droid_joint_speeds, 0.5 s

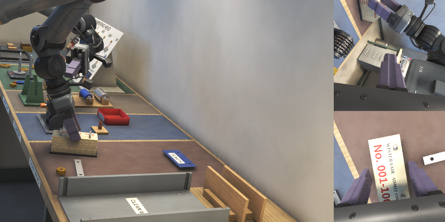R joints 117 9 -129 131 -64 -20 40, 393 -112 62, 41 -10 -91, -26 -97 0, 68. L joints 94 48 -106 97 -42 66 -52, 413 97 187, -54 -77 -34, -20 -28 94, 0. Torso joints 478. Base. Camera -3 -1486 577, 43 86 -28, 90 -40 15

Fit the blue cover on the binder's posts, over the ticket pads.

[0.20, 0.18, 0.05, -0.04, 0.04, 0.23, -0.26, 0.28, 0.00, 0.00, 0.00, 0.00, 0.00, 0.00, 0.00, 1.00, -0.001, 0.000, 0.000, 0.000]
